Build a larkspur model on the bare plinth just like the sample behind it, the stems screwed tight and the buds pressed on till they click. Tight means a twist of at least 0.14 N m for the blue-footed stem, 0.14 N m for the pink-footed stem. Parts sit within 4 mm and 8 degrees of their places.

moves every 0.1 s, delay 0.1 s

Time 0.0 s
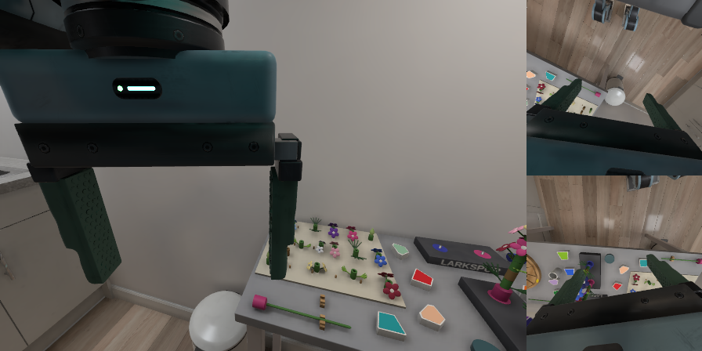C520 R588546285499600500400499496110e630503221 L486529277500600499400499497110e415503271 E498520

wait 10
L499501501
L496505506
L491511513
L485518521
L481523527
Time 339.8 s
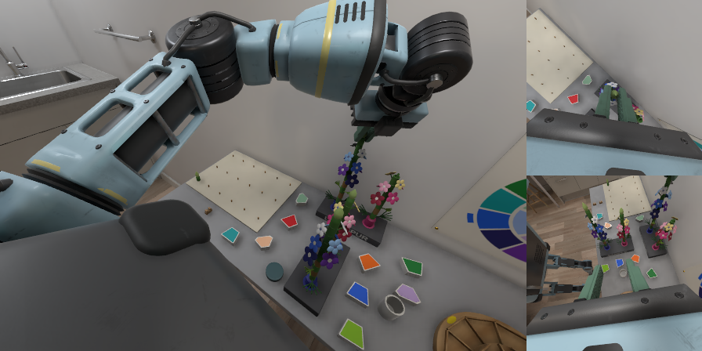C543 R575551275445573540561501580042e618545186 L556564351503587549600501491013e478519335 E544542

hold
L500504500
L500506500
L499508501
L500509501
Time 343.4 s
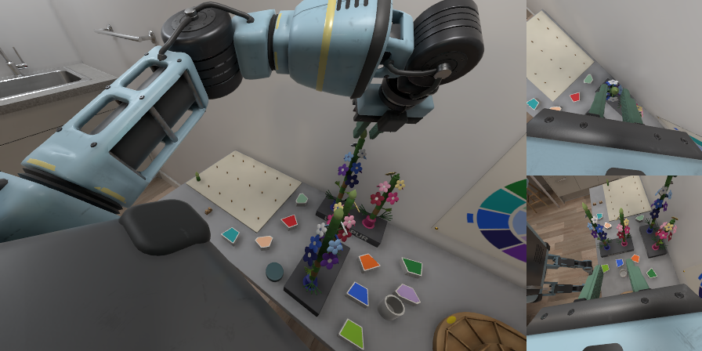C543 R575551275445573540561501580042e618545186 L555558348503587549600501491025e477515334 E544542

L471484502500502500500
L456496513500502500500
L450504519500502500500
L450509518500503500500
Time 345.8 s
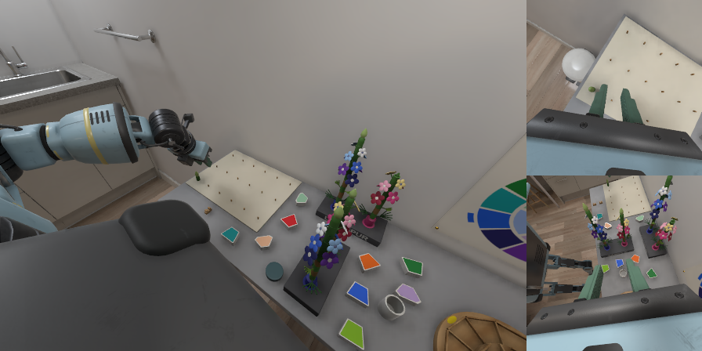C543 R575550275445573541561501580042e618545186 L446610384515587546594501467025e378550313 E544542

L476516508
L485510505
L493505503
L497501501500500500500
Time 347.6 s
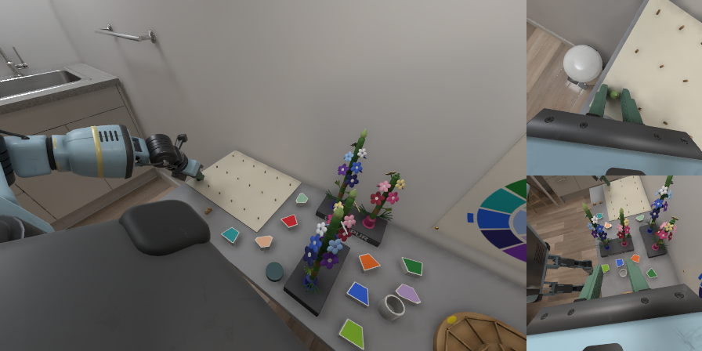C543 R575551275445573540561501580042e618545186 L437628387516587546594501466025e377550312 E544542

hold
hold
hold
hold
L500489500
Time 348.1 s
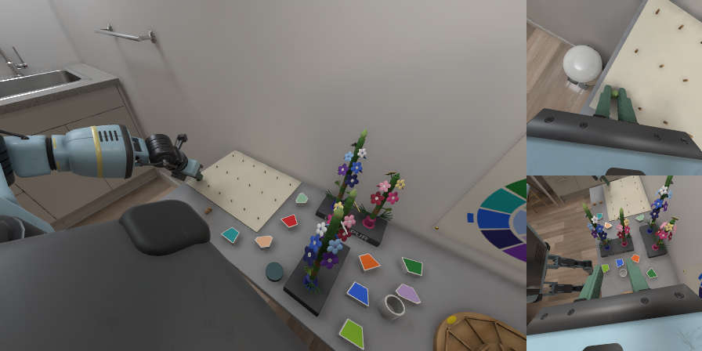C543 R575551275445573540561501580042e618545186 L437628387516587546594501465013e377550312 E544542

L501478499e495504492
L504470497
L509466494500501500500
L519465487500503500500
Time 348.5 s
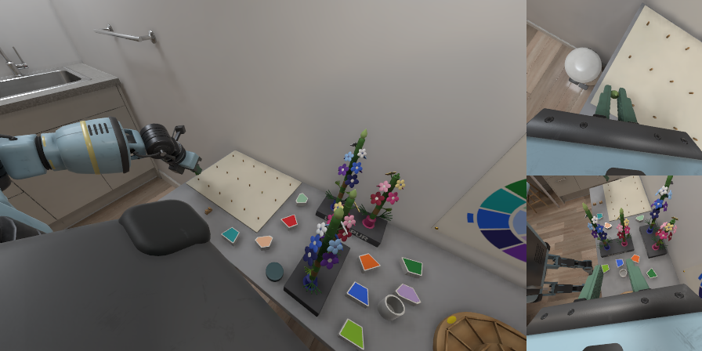C543 R575551275445573540561501580042e618545186 L439616386517587546593501464013e375551309 E544542

L528467480500504500500
L534469476500505500500
L536469474500505500500e506501508
L535469474500505500500
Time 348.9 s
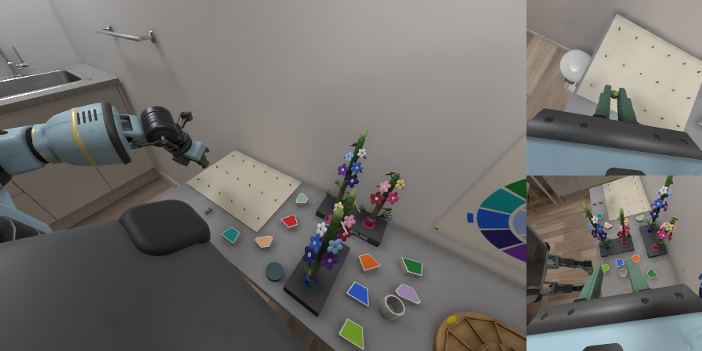C543 R575551275445573540561501580042e618545186 L453602376520587545591501458013e376550310 E544542

L535469475500505500500
L536470474499505500500
L536470474499506500500
L536470474500506500500
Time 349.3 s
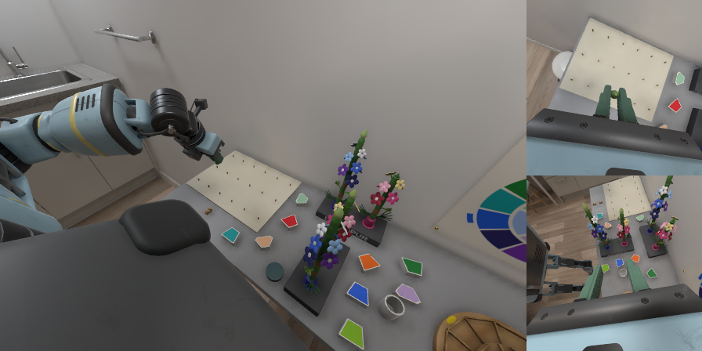C543 R575551275445573540561501580042e618545186 L468589365523587543587501451013e382547318 E544542

L536469475500505500500
L536469475500505500500
L537471476499505500500
L541476478500506500500
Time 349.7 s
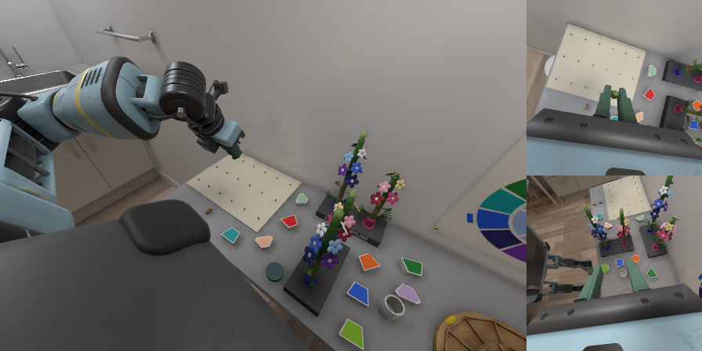C543 R575551275445573540561501580042e618545186 L484576354526587541583501445013e394541329 E544542

L546480480500506500500e541476525
L549487484500505500500e546474523
L551492488500505499500
L552497490500506499500
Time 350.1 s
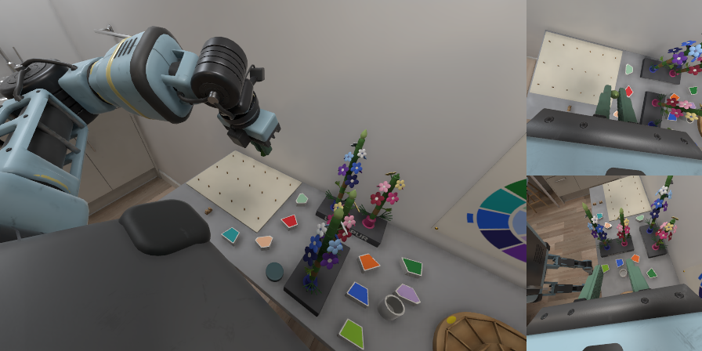C542 R575551275445573540561501580042e618545186 L505569347530587539579501438013e413531339 E544542

L553499491500506500500
L553500492500505500500
L554500492500505499500e550488506
L553500491500505499500
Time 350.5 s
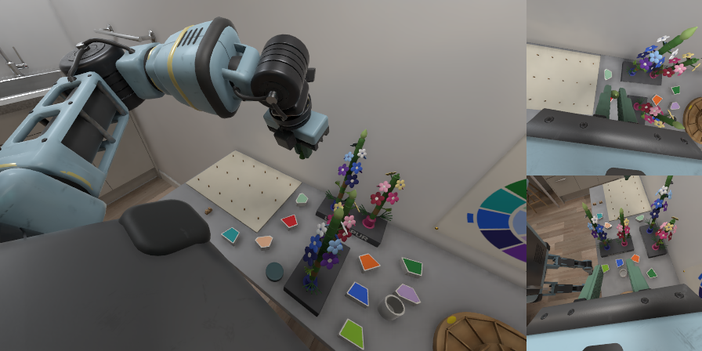C543 R575551275445573540561501580042e618545186 L528570343532587536573501432013e436526344 E544542

L553499492500506499500
L552500492500506500500
L552500492500505499500
L548499493501504499500
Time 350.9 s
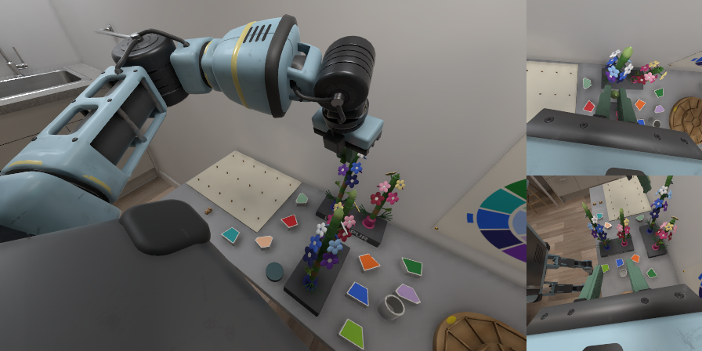C543 R575551275445573540561501580042e618545186 L551570339536587533568500426013e457524343 E544542

L540500494501504500500e536496491
L529500496500503499500
L518499498500502499500
L508499499
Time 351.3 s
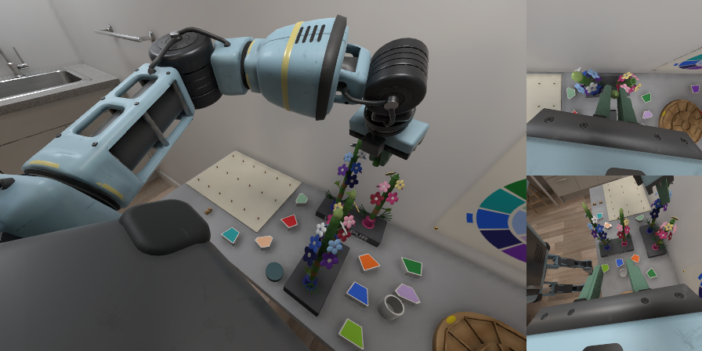C542 R575551275445573540561501580042e618545186 L564570338537587532565500424013e468523340 E544542

hold
L500500500
hold
L501501500
L508501499
L517502498
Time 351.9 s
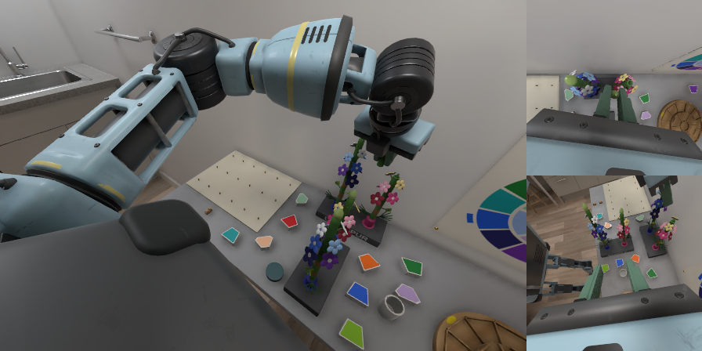C543 R575551275445573540561501580042e618545186 L566570337538587532564500423013e471524339 E544542

L523504496
L524505496
L519506497
L511507498
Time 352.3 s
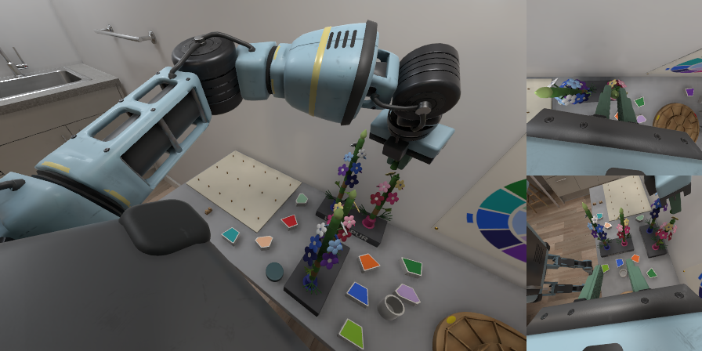C543 R575551275445573540561501580042e618545186 L575572336537587532564500423013e480525336 E544542

L505508499
L501509500
L500510500
L500509500
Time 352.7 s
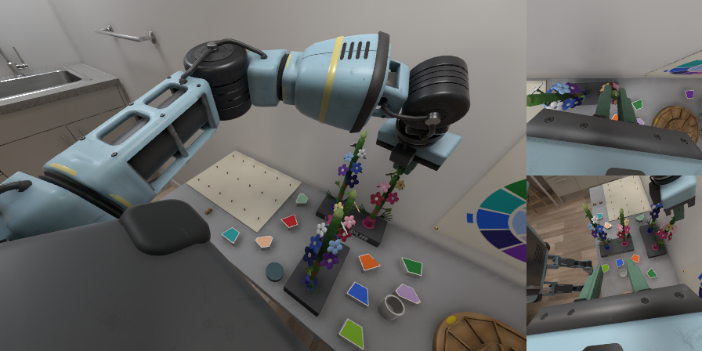C543 R575551275445573540561501580042e618545186 L577575335537587532564500423013e481527336 E544542

hold
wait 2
L500505501
L500507501
L500509501
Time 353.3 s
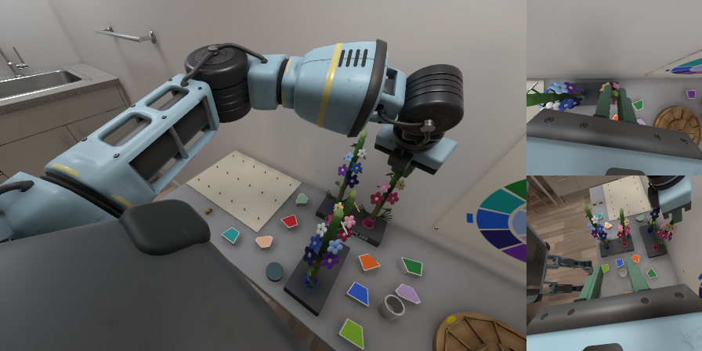C542 R575551275445573541561501580042e618545186 L578577336538587532564500423013e482528336 E544542

L500510501
L500511501
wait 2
L501507501
L501504501
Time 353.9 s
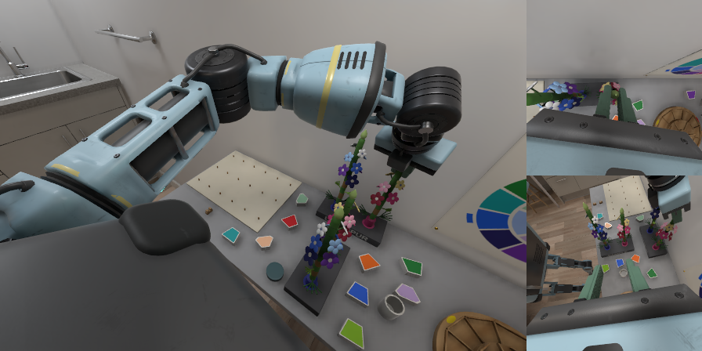C542 R575551275445573541561501580042e618545186 L578577336538587532564500423013e482528336 E544542

L501501501
L501499501
L501498501
hold
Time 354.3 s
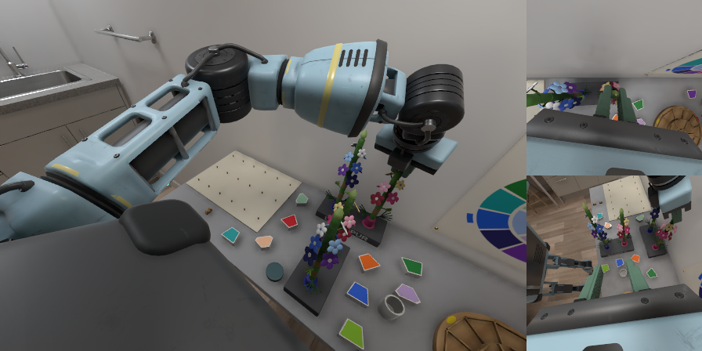C543 R575551275445573540561501580042e618545186 L577577335537587532564500423013e482528336 E544542

L500498500
hold
hold
L500498500500500500510
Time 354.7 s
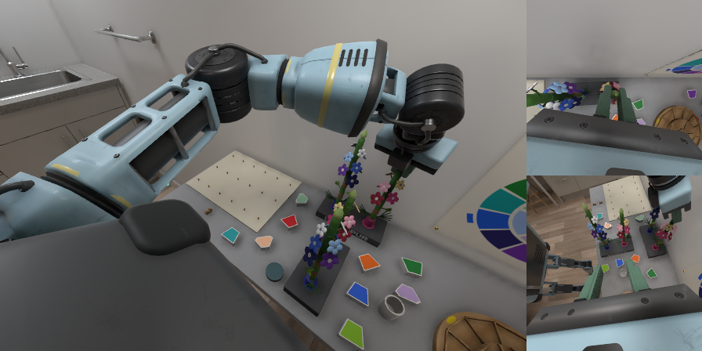C543 R575551275445573540561501580042e618545186 L577577335537587532564500423013e482528336 E544542

L500498500500500500509
L500500500
hold
hold
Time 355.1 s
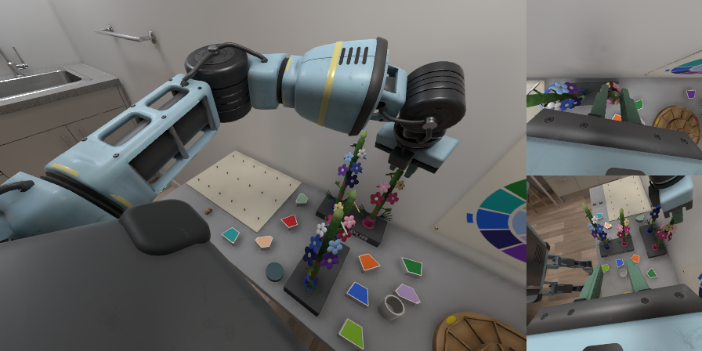C543 R575551275445573540561501580042e618545186 L577576336537587532564500423022e482527336 E544542

hold
L497494497
L494487495
L491480493
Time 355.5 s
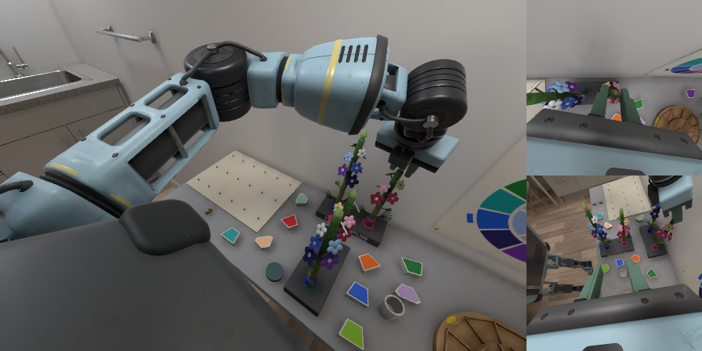C543 R575551275445573540561501580042e618545186 L576573335537587531564500423022e481526336 E544542

L489475491e490485500
L486469488e488480499
L484464486
L485465488
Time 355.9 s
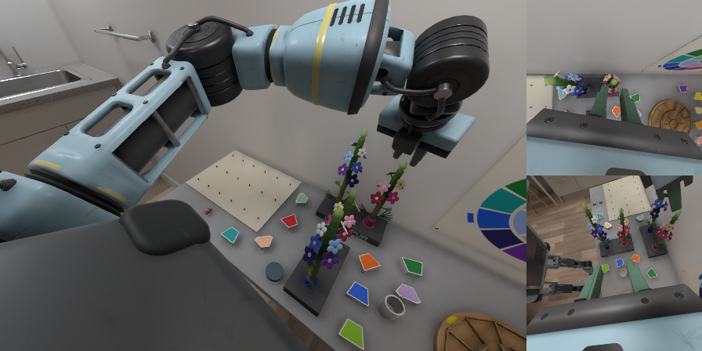C543 R575551275445573541561501580042e618545186 L570560330538587532564500423022e476518335 E544542

L487472490
L491480492
L494487495
L497494498
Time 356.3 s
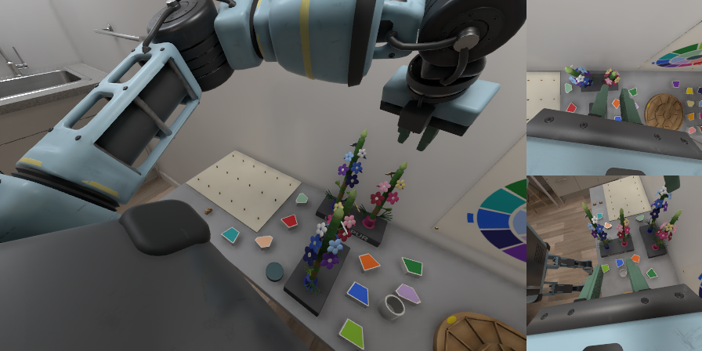C543 R575551275445573540561501580042e618545186 L566550326537587532564500423022e474513335 E544542

hold
hold
hold
hold
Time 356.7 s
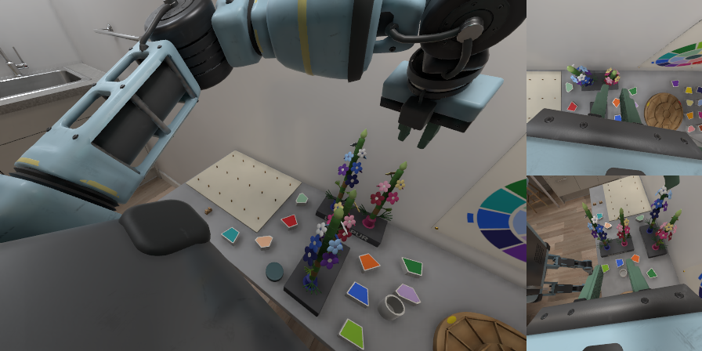C543 R575551275445573540561501580042e618545186 L566550326537587532564500423022e473513335 E544542

hold
hold
hold
hold
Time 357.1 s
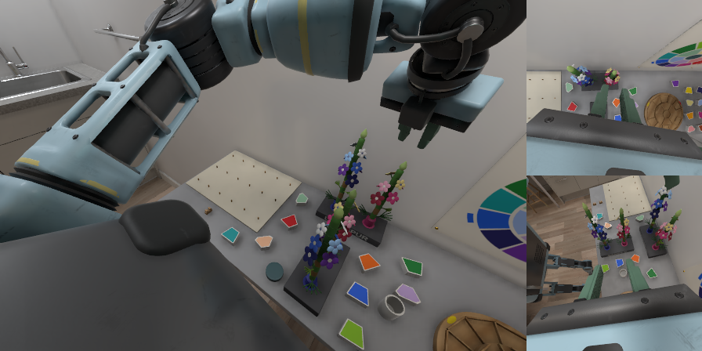C543 R575551275445573540561501580042e618545186 L566550326537587532564500423022e474513335 E544542

done
